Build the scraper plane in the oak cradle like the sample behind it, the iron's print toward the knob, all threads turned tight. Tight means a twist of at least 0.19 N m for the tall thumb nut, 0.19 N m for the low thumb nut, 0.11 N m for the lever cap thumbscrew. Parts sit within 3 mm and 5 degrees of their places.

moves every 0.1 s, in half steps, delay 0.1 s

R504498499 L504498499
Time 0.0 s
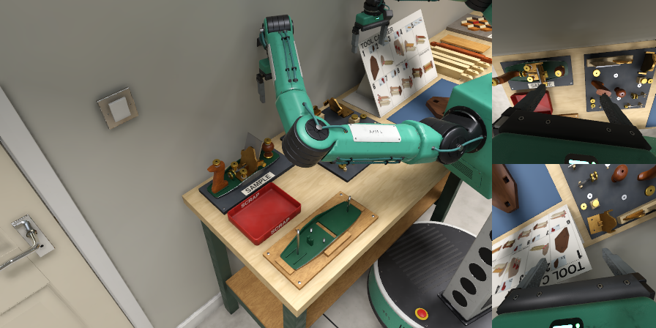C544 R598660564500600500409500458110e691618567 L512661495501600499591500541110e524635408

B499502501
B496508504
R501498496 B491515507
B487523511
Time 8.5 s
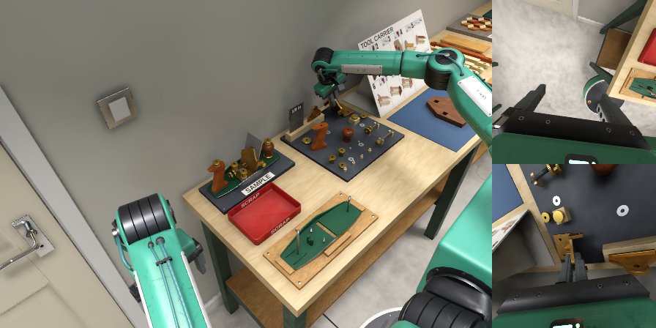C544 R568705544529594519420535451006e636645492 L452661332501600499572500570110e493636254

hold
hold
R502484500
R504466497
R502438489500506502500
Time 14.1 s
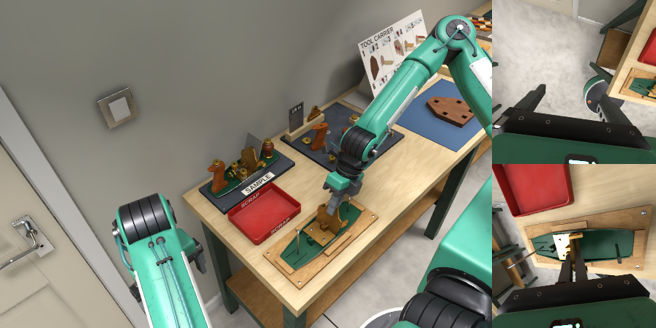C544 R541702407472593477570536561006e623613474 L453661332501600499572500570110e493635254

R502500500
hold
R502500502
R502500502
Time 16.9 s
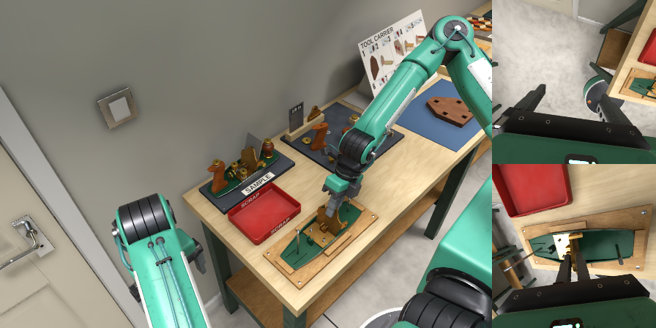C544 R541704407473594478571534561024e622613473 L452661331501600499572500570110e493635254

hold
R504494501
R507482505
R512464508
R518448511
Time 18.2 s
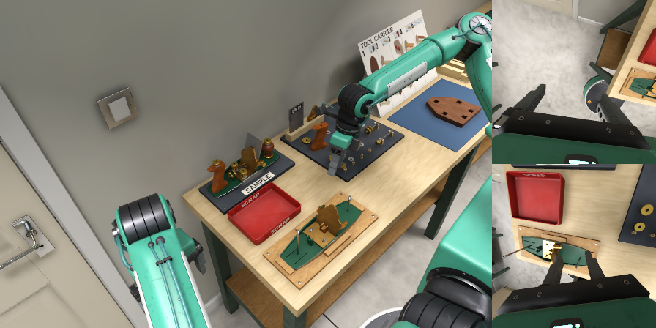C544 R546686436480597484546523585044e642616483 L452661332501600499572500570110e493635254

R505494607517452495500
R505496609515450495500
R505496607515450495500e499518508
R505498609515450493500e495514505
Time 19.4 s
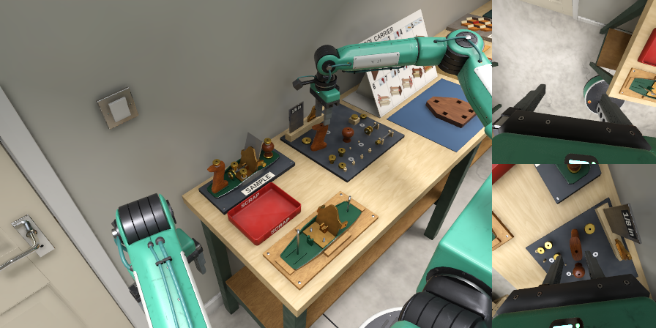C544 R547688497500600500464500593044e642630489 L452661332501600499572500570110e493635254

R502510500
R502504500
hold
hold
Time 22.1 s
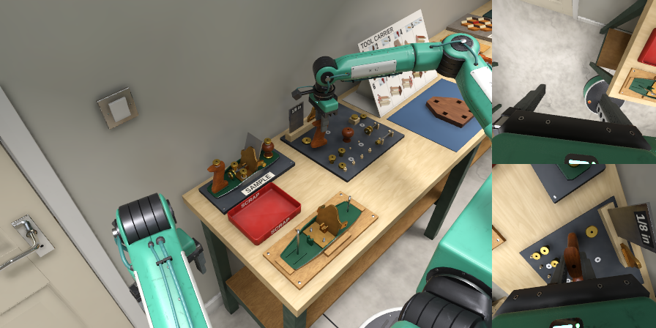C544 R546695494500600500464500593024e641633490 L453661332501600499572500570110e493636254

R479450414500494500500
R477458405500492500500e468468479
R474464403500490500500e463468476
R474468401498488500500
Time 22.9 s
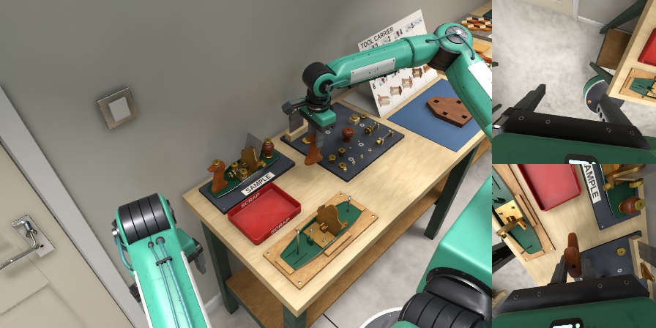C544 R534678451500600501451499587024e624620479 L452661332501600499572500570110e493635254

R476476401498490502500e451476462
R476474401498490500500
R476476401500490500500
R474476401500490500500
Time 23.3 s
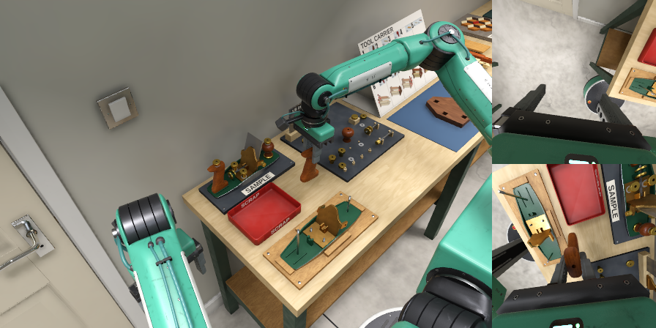C544 R529674432500600500445500584024e616615472 L453661331501600499572500570110e493635254

R474476399500490500500
R474476399500488500500
R474476401500490502500e446484439
R476480403498492502500e450484438
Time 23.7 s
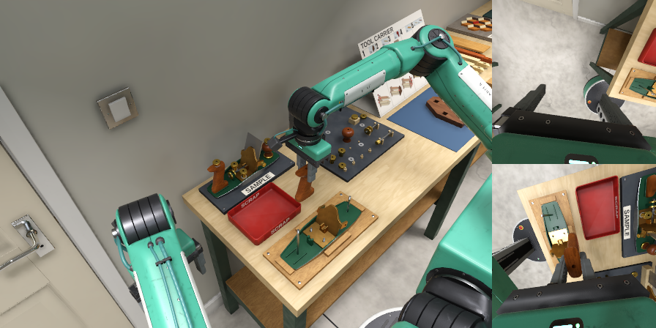C544 R523669409500600501439499579024e604612461 L452661331501600499572500570110e493635254

R477484407498492500500
R481490418
R484498434500498500500
R490508457500498502500
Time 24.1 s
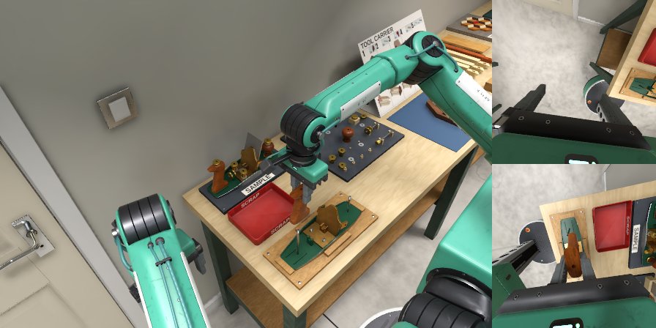C544 R518666390500600500435500576024e594609448 L452661331501600499572500570110e493635254

R496516476
R500518490
R504514497
R504506499
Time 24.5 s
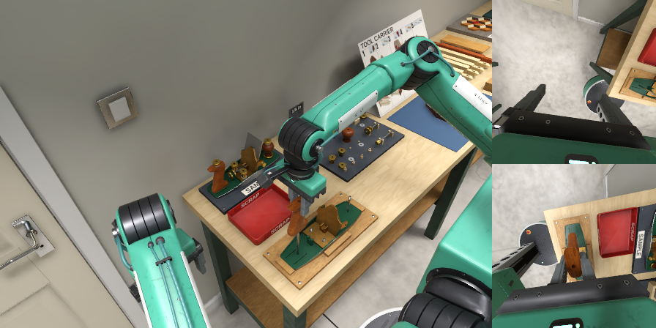C544 R516670385499600500435499576024e590610444 L452661332501600499572500570110e493635254

hold
hold
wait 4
R502502500
R502504500
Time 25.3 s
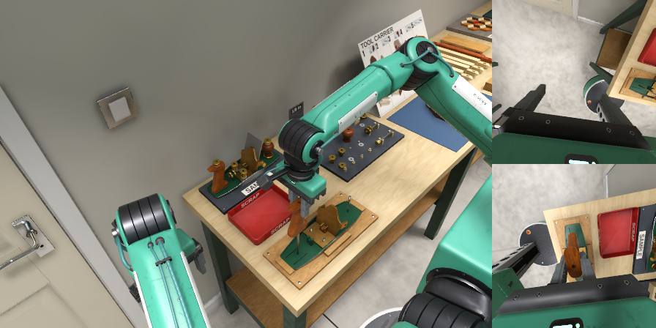C544 R516671385499600500435499576024e590611444 L452661331501600499572500570110e493635254

R502508500
R504510499
R504514499
R502516502
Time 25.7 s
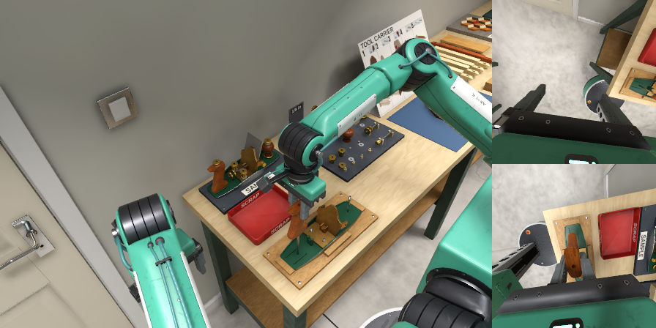C544 R516673385499600500435499576024e590611444 L452661331501600499572500570110e493635254

R502516502500500498500
R504512501
R504506499
hold
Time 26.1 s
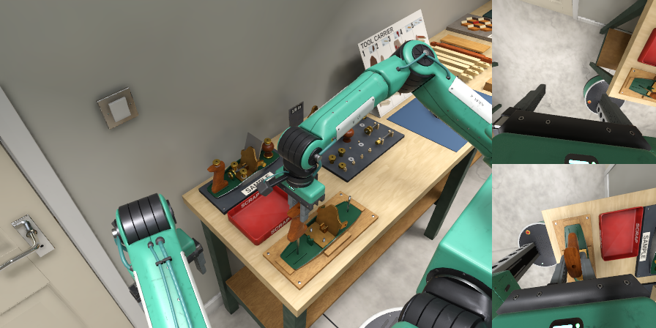C544 R516675385500600500435500576024e589613445 L453661331501600499572500570110e493635254

hold
R504504499
R504502501
R504502501500500500500
R503502504
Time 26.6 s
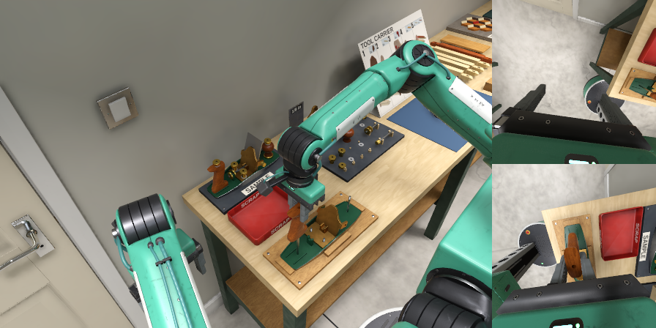C544 R516675385500600500435500576024e589613444 L452661331501600499572500570110e493635254

hold
R500502502
R500502500
R500502498
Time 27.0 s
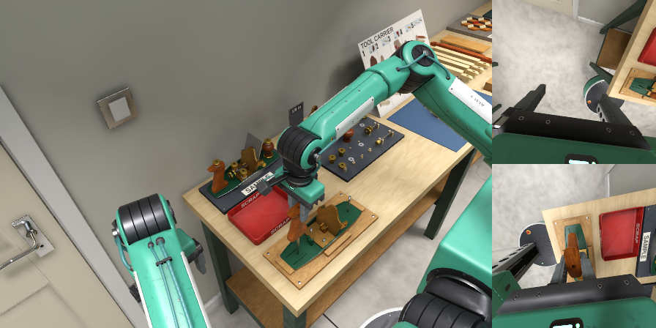C544 R516675385500600500435500576024e589613445 L453661331501600499572500570110e493635254

R501502496
R506498497
R508496497
R508496499
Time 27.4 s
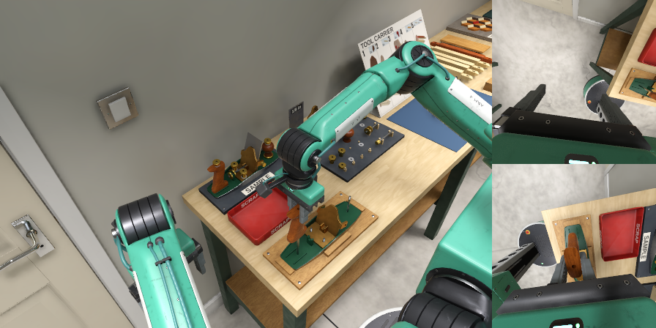C544 R516676385500600501435500576024e588613444 L452661332501600499572500570110e493635254

R508498501
R509498503
R507498503
R505498503
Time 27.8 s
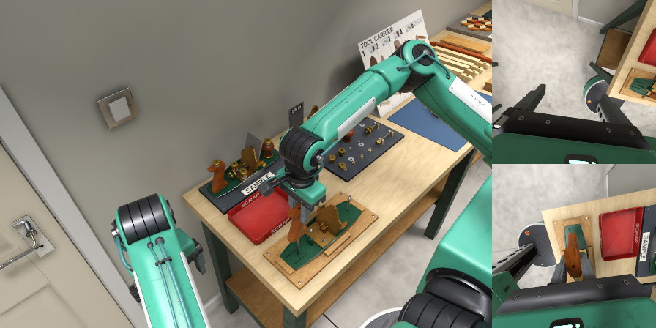C544 R516676385499600500435499576024e589613445 L452661331501600499572500570110e493635254

R503498504
R503498504
R502498502
R502498500
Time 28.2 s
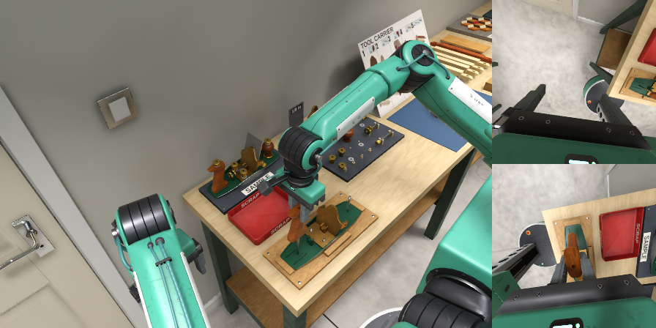C544 R516676385500600500435500576024e589613445 L452661331501600499572500570110e493635254

hold
R504500499
R504502499
hold
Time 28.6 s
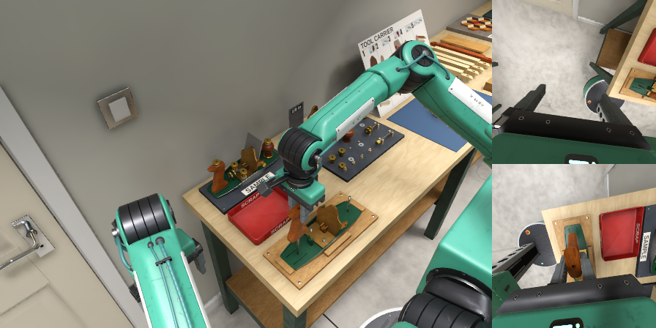C544 R516676385500600500435500576024e589613445 L452661331501600499572500570110e493635254

hold
hold
R502516500
R502536500502500500500
R502558500e486520499
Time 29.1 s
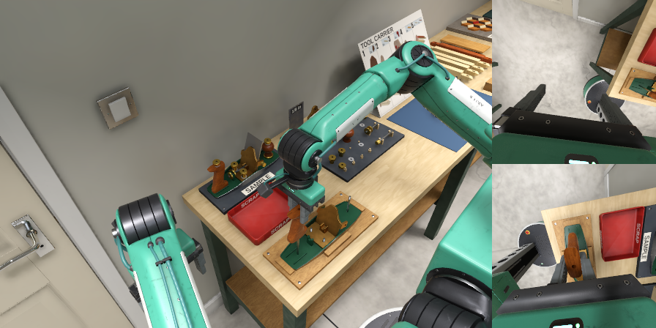C544 R516678385500600500435500576024e588614445 L453661331501600499572500570110e493635254

R504572499e484528503
R504570499e485530505
R504558501e487528504
R502540502e490520502
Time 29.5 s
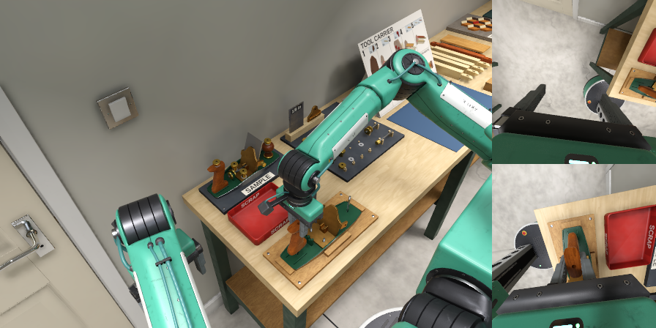C544 R516692385500600501435499576024e585619445 L452661331501600499572500570110e493635254

R502524500
R502512500500500500500
R502504502
R504500499
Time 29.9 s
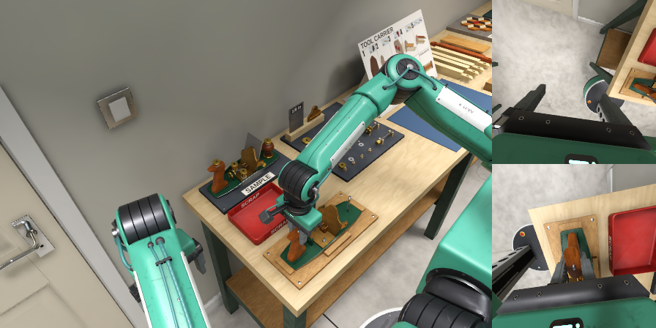C544 R516699385500600501435499576024e584622446 L452661331501600499572500570110e493635254

R506500497
R504500499
R502500502
R502502502
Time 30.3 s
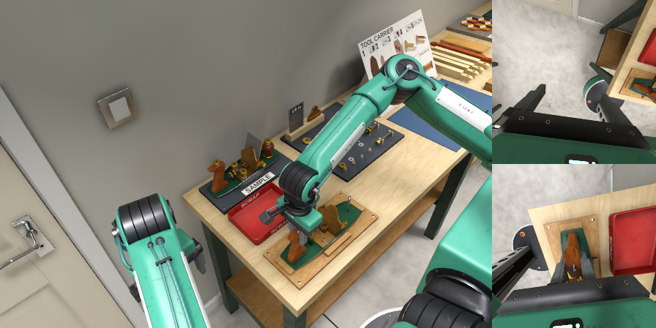C544 R516700385500600501435499576024e584622446 L452661331501600499572500570110e493635254

R502504500
hold
R504500499
hold
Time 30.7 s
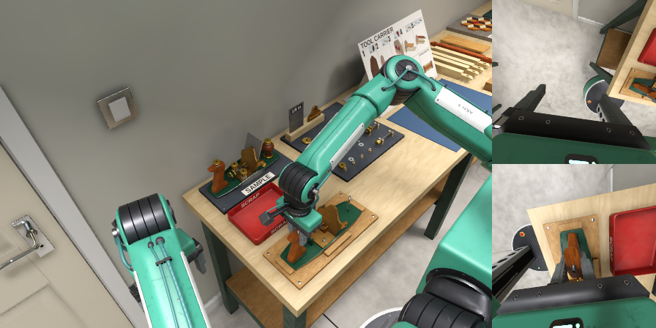C544 R516700385500600501435499576024e584622446 L452661332501600499572500570110e493635254

hold
R502500500500500500514
hold
hold
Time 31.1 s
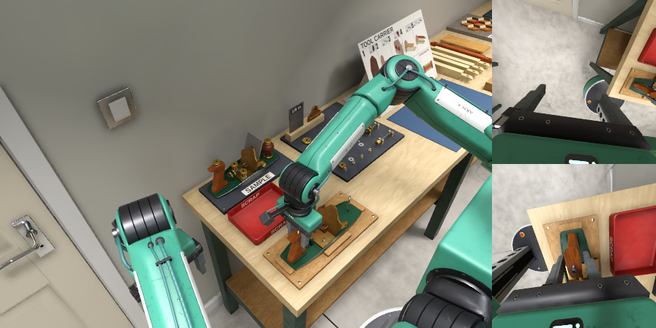C544 R516701385500600501435499576038e584622446 L452661331501600499572500570110e493635254

hold
R504492499
R504478499
R502460502
R502444502
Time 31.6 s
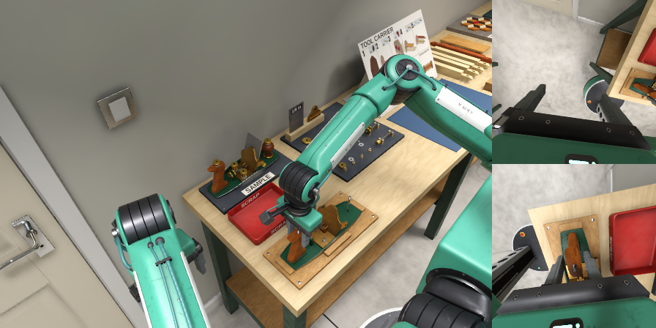C544 R516698385500600501435499576038e585621446 L452661331501600499572500570110e493635254

R504440509500498500500
R507448525500496500500
R511460551498492500508
R518474578498482500500
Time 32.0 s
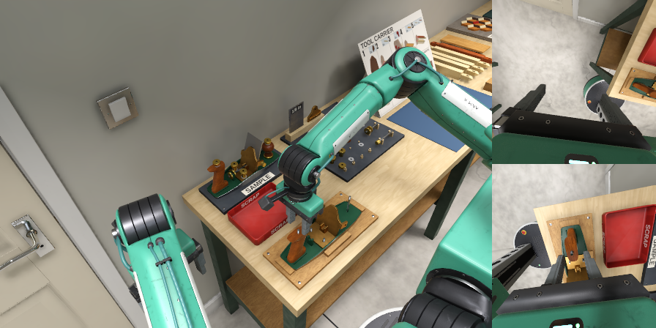C544 R516687388500600501434499575038e588617447 L452661331501600500572500570110e493635254

R522488598500472500500
R521498604500464500500e541518560
R522504602500458500500e543520557
R522508602502456500500
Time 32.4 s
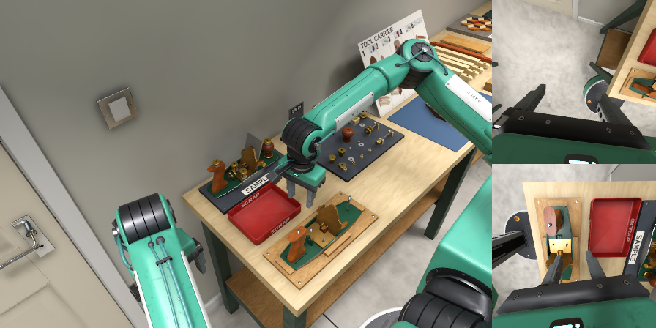C544 R520684407500600500420500561046e597619460 L453661332501600499572500570110e493635254

R522512602500456500500
R521514604500458500500
R521514604500458500500
R520512602500456500500
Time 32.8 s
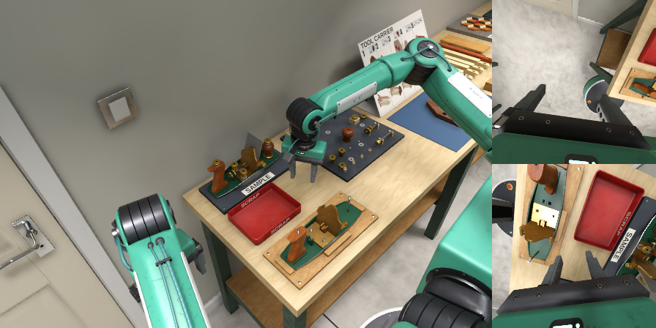C544 R524687430500600500405500532046e608626473 L452661332501600500572500570110e493635254

R522512602502456500500e541526535
R522512602502456500500e538524530
R520512602500456500500e536526528
R520512602500456500500
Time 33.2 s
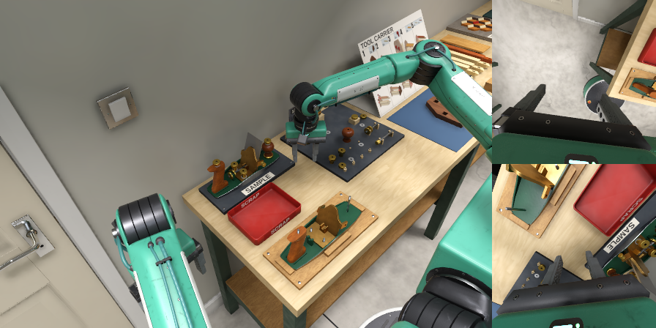C544 R528690453500600500400500499046e617632481 L452661331501600500572500570110e493635254

R520512602500456502500
R520514602500456502500
R520516602500456500500
R520518600502456500500
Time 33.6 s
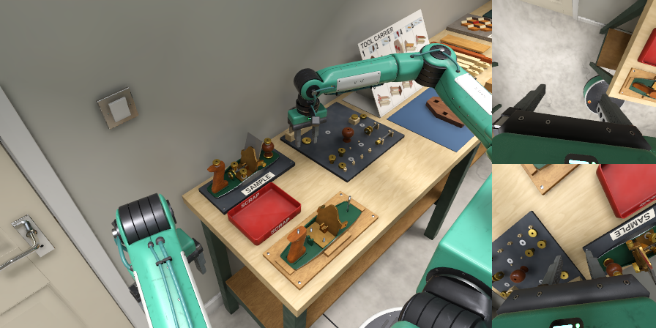C544 R531693475499600500406499466046e625638487 L453661332501600499572500570110e493635254

R520524598502460500500
R519532594500466502500
R517540582500476502500e505524507
R515546562502486500500
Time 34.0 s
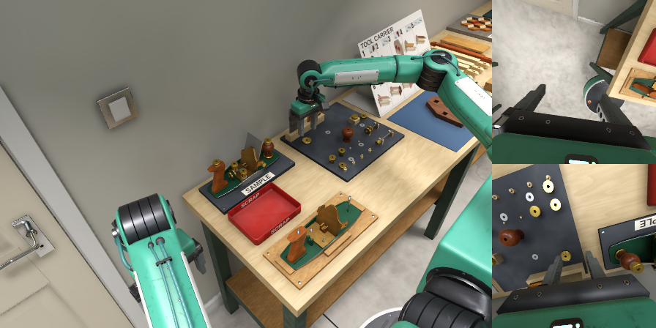C544 R535699497500600500420500440046e629645490 L452661331501600500572500570110e493635254

R508548535502494500500
R504548513
R503538504
R502524500
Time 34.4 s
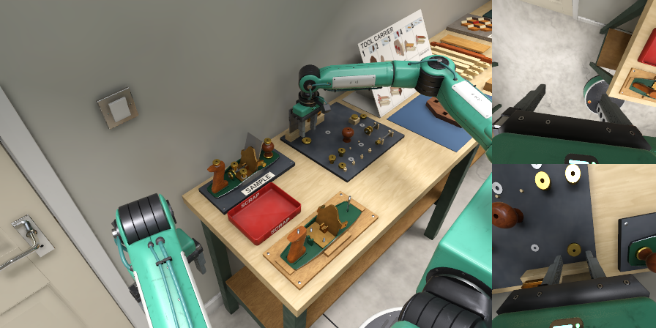C544 R537711506500600500424500435046e630651491 L452661331501600499572500570110e493636254

R502510500
hold
hold
hold
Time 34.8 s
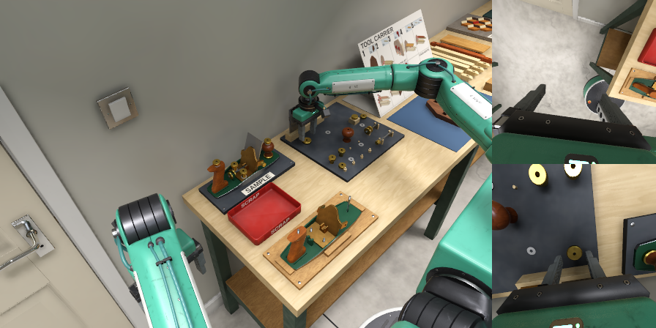C544 R537713506500600501424500435046e630651492 L452661331501600499572500570110e493636254

R502512498
R502524498500498500500
R502526500
R502518500
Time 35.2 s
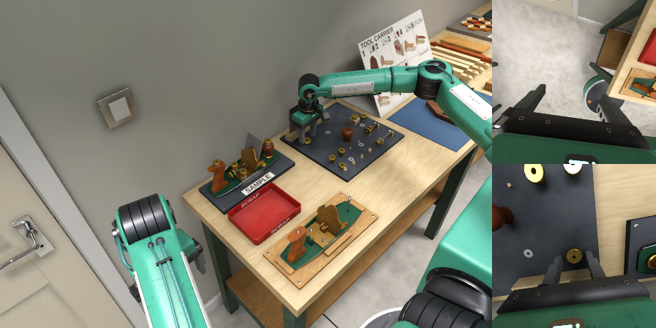C544 R536717506500600500424500435046e629653492 L452661332501600499572500570110e493636254

hold
R504502499
R504498499500500500460
R502498500500500500460
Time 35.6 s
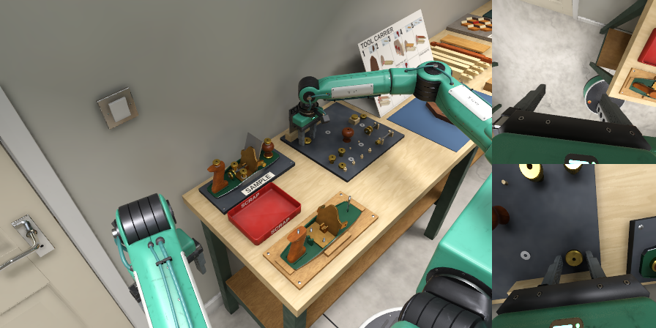C544 R537719506500600501424500434036e629654492 L452661331501600499572500570110e493636254

R502498500500500502464
hold
hold
hold
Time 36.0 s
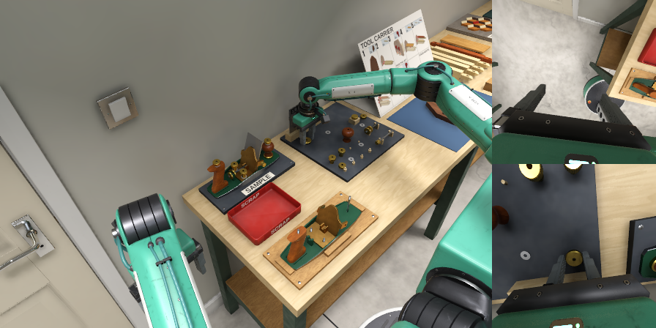C544 R536719506499600501424500434034e630654492 L452661331501600499572500570110e493636254

R502486500
R502470500
R505452493
R507442482
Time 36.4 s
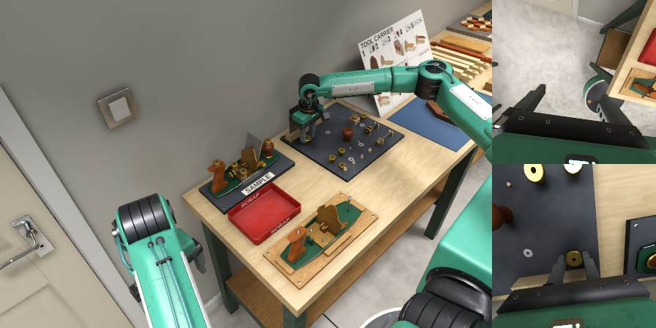C544 R536715506499600501424500434034e630653492 L452661332501600499572500570110e493636254

R513442457500504500500
R520448431500506498500
R525458412498508500500e520470500
R525466402498508500500e518472499
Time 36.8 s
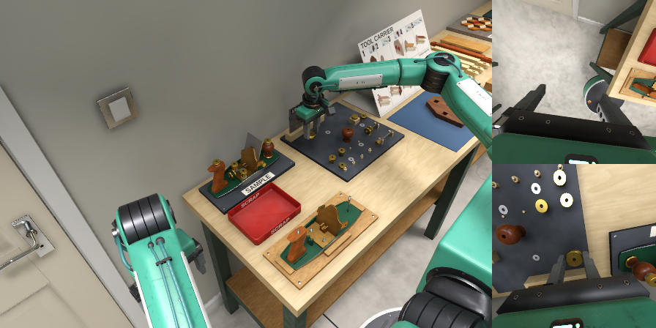C544 R540702492499600501422500438034e635645492 L452661331501600499572500570110e493635254

R527474400500510500500e512478498
R526480398498510498500e506482497
R526482396498510498500e501482496
R526484396498510500500e497482494
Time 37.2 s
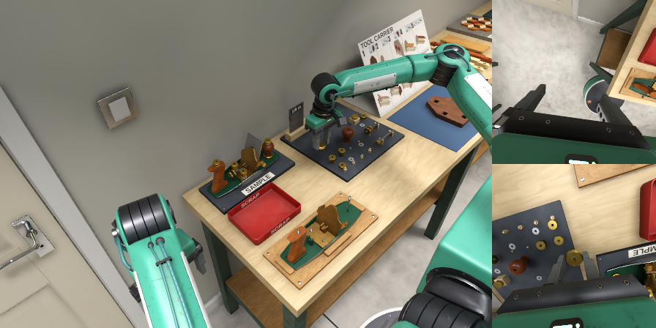C544 R545698470500600501418500443034e637640491 L452661331501600499572500570110e493635254

R526484396498510500500e493480493
R526484396500510500500
R526486396500512500500
R526486398498510500500
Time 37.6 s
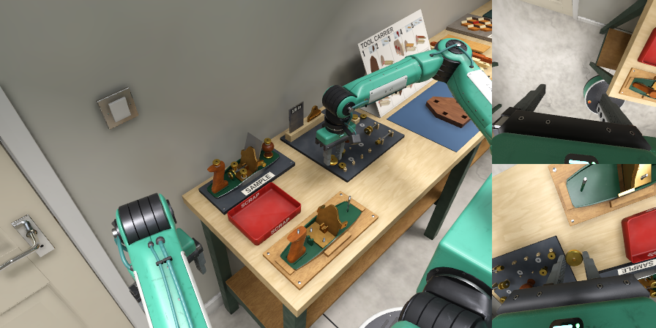C544 R550694447499600501413500450034e635635489 L452661331501600499572500570110e493635254

R527488400498510500500
R525494404498508500500e466476480
R521498415500506498500
R518504432
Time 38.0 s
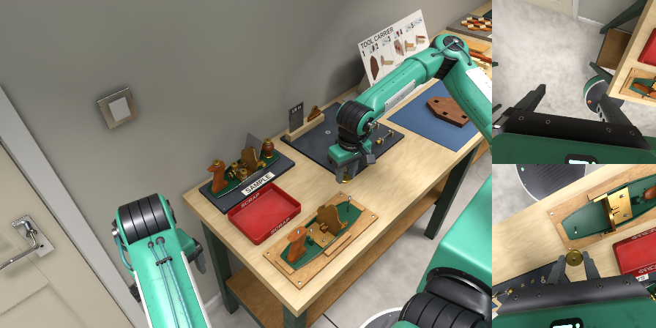C544 R555693429499600500411499455034e630631487 L453661332501600499572500570110e493635254

R512512455498502500500
R508518474
R506518489
R504514497
